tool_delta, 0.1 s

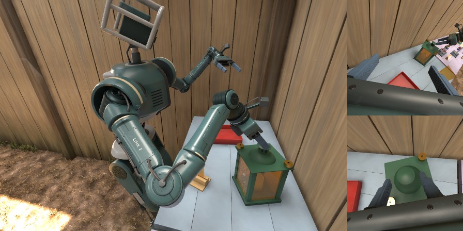R 280 358 483, 64 76 4, 6 0 -100, 62. L 332 224 999, 40 41 -82, -87 -13 -48, 110. Base. Camera 614, -3 45 89, 100 6 0

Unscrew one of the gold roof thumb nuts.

R498501523499500501500 L500500500 B500500500
